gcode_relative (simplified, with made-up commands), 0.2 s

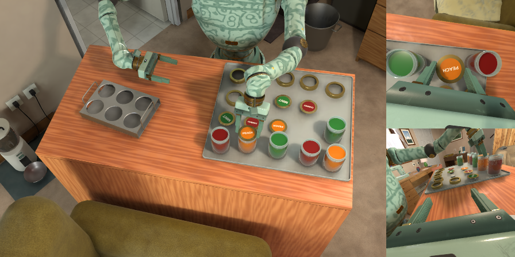R 494 -191 90, 5 99 -14, 100 -5 1, 94. L 741 165 110, 41 -6 -91, -13 -99 0, 66. Base. Camera 1493 249 1297, -51 -20 -84, -23 97 -9

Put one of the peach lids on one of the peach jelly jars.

T2 G91 G1 X0.4 Y-0.3 Z-0.5 A0.1 B0.1 C0.0 S77.0
